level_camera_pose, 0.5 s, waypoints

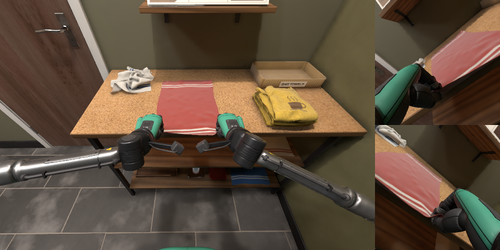R 118 433 364, 0 92 39, -4 -39 92, 0, tips 15 41 124, 21 51 126, 2 47 125, -13 47 122, -28 49 109. L -101 433 360, 2 92 39, -5 40 -92, 0, tips 14 -42 124, 22 -50 126, 3 -49 124, -13 -47 122, -28 -49 109. Base. Head 0 38. Camera 1257, 0 74 68, 100 0 0
R529608341500592539496461592000t500500500i500500500m500500500r500500500l500500500 L475608340502592539495540408000t500500500i500500500m500500500r500500500l500500500 B500500500 E500500

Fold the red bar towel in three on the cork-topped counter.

R529596338500596528496472596000t505534482i498479490m503490495 L475597337501596529495529404000t505467483i497521489m501508496l500499500
